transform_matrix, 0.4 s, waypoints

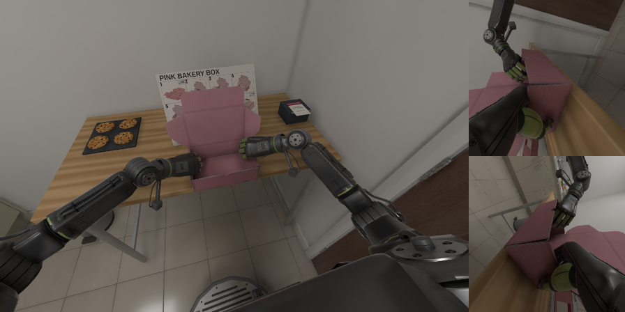R 541 -216 900, 60 8 -79, 6 99 14, 20, tips 12 27 127, 23 63 126, 3 61 127, -13 59 121, -29 80 110. L 546 12 890, 67 -11 -74, 15 99 -1, 3, tips 14 -37 123, 22 -55 125, 4 -55 125, -13 -55 121, -28 -54 109. Base. Head -17 48. Camera 98 -24 1421, 64 -19 -74, -29 -96 0
right matrix: -0.797 0.056 0.602 0.541 0.131 0.988 0.082 -0.216 -0.590 0.144 -0.795 0.900; gripper: 0.020; thumb: 0.012 0.027 0.127; index: 0.023 0.063 0.126; middle: 0.003 0.061 0.127; ring: -0.013 0.059 0.121; little: -0.029 0.080 0.110
left matrix: -0.732 0.147 0.666 0.546 0.101 0.989 -0.107 0.012 -0.674 -0.011 -0.739 0.890; gripper: 0.003; thumb: 0.014 -0.037 0.123; index: 0.022 -0.055 0.125; middle: 0.004 -0.055 0.125; ring: -0.013 -0.055 0.121; little: -0.028 -0.054 0.109
base: 0.000 0.000 0.000
head: -0.291 0.832

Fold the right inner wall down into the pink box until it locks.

right matrix: -0.860 0.057 0.507 0.539 0.074 0.997 0.014 -0.215 -0.505 0.050 -0.862 0.890; gripper: 0.040; thumb: 0.015 0.023 0.125; index: 0.021 0.079 0.125; middle: 0.004 0.076 0.124; ring: -0.012 0.073 0.122; little: -0.028 0.088 0.110
left matrix: -0.731 0.146 0.666 0.546 0.101 0.989 -0.106 0.017 -0.675 -0.010 -0.738 0.885; gripper: 0.000; thumb: 0.016 -0.069 0.107; index: 0.019 -0.034 0.115; middle: 0.005 -0.045 0.120; ring: -0.012 -0.051 0.120; little: -0.027 -0.051 0.108
base: 0.000 0.000 0.001
